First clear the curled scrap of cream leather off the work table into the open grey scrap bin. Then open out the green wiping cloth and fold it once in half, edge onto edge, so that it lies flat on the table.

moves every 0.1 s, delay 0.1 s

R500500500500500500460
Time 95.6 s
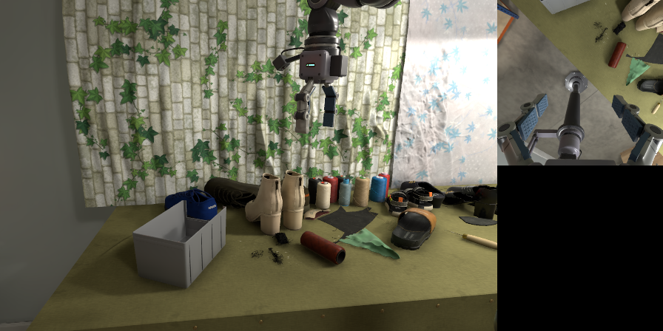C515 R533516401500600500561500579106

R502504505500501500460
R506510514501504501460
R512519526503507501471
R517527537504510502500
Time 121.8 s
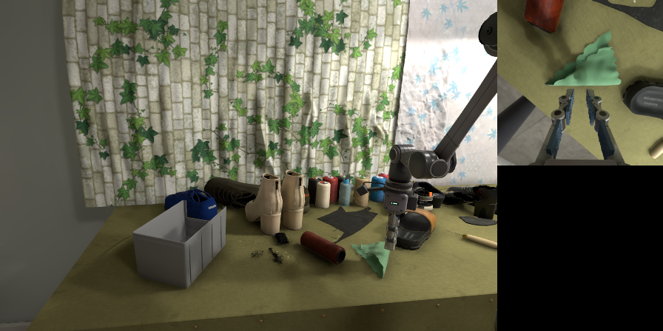C515 R596596437500600500552500585022

R502515505500499500540
R502519506500498500521
R502520506500498500500
R500518505
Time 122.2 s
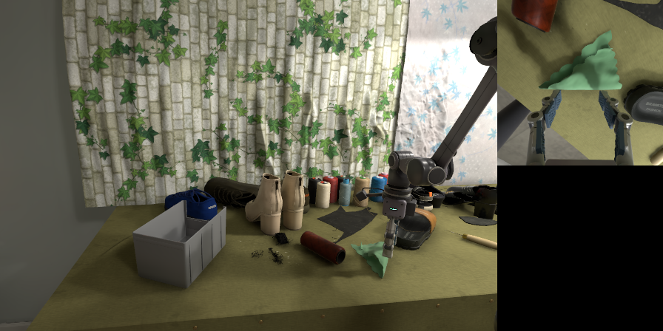C515 R596601439500600500550500586068

R498514504
R493508505
R490504506
R489502507
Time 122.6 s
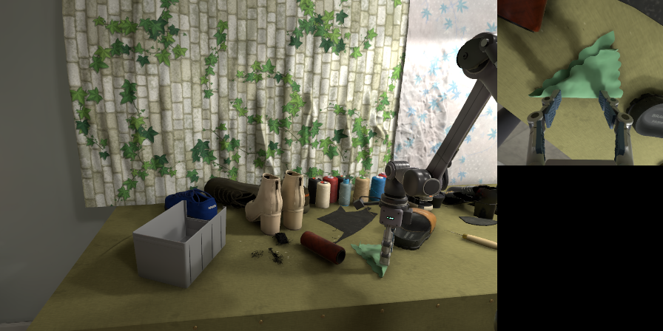C515 R595607441500600500550500587068

R491501506
R494500504
hold
hold
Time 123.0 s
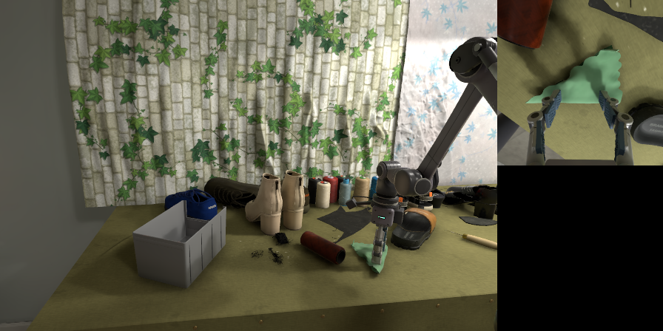C515 R591608443500600500550500587068

hold
R501505500
R501509500
R501507500
hold
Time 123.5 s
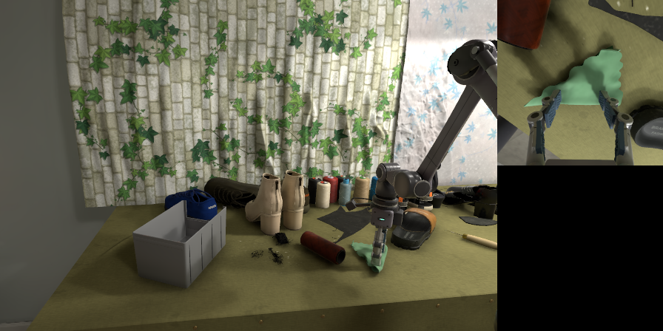C515 R591609443500600500550500587068

hold
R501502499
R501494499
R500486498
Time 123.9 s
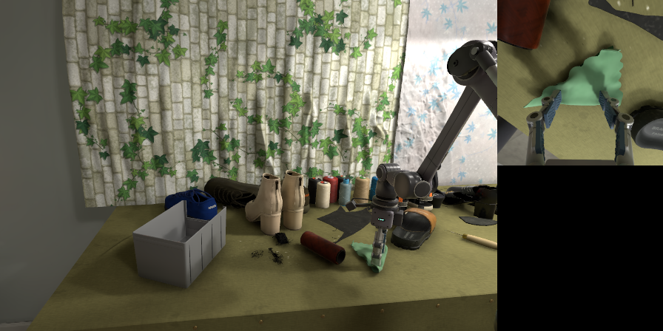C515 R591609443500600500550500587068

R497482492
R494481486
R493485482
R494491482
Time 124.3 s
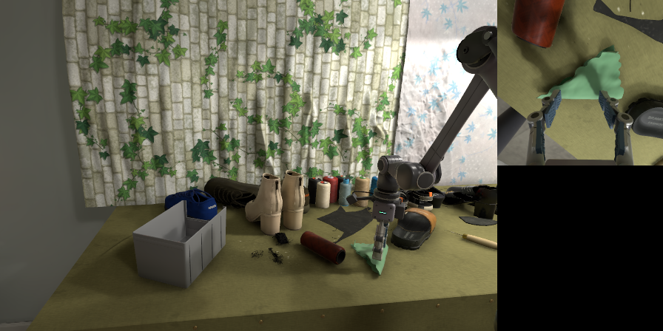C515 R590602440500600500550500587068

R496496488
hold
hold
hold
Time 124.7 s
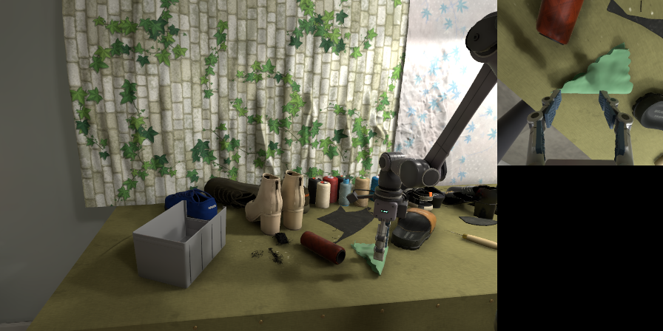C515 R589600435500600500550500587068

R501507499
R502514499
R501517500
R500517500
R500515500
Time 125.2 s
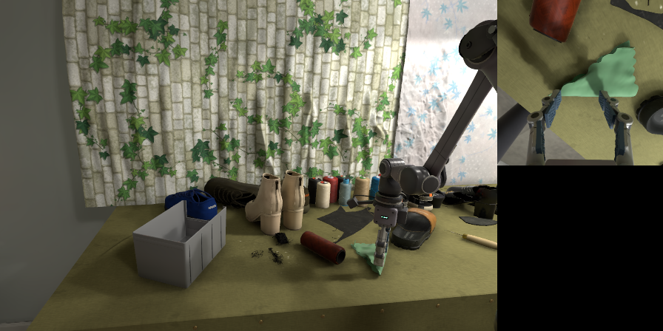C515 R589605434500600500550500587068

R500513500
R499508500
R499502500
R500492501
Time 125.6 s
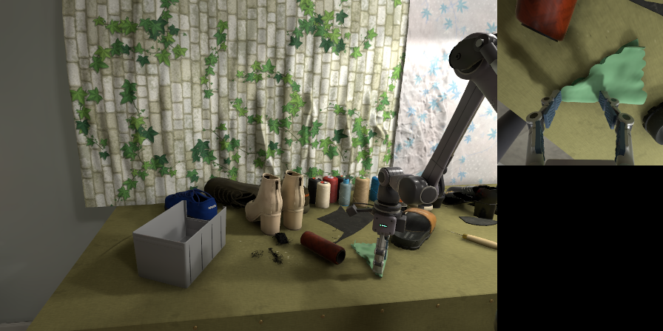C515 R589609434500600500550500587069

R501483502
R507483511
R513490519
R513501519
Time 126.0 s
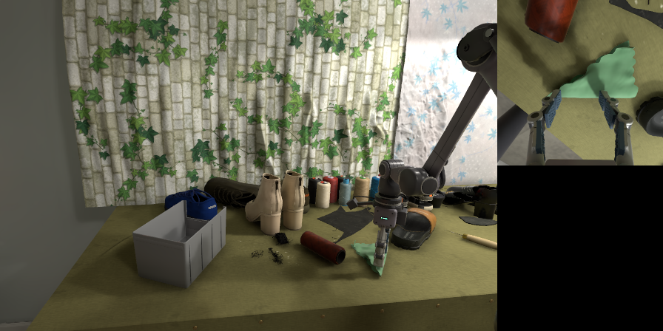C515 R590604436500600500550500587068

R508511514
R503517508
R501517503
R500510500
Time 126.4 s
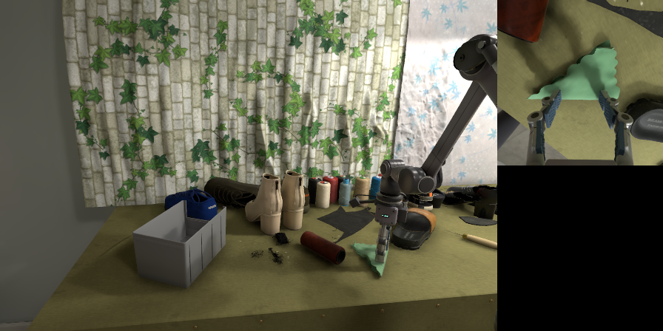C515 R594608443500600500550500587068

hold
hold
R500492500
R500480501
